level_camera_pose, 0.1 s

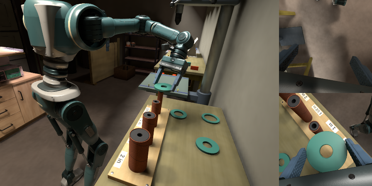R 118 229 577, -38 85 -37, -69 0 73, 82. L -258 166 1059, 0 100 0, -81 0 59, 110. Base. Camera 408, 2 43 90, 100 -6 0
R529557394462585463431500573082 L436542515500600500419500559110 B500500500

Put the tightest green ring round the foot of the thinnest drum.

R528560401461584464433501574076 L435542515
